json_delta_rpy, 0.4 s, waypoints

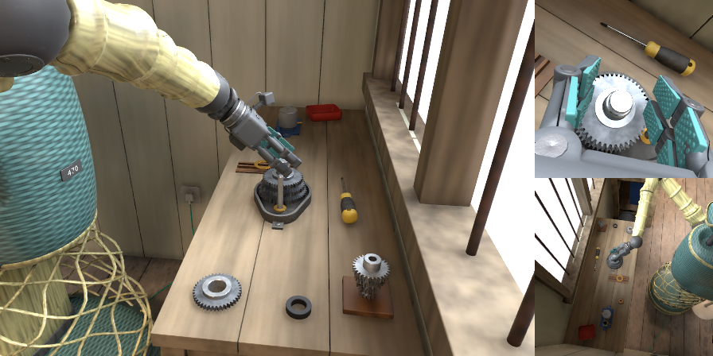R 635 183 105, 62 33 -71, 47 -88 0, 60. Camera 856 -630 521, -27 83 -49, 95 31 0

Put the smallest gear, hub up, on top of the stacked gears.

{"arm": {"position": {"x": -1.2, "y": -33.0, "z": 64.6}, "rotation": {"roll": -0.1, "pitch": 0.5, "yaw": -6.2}}}
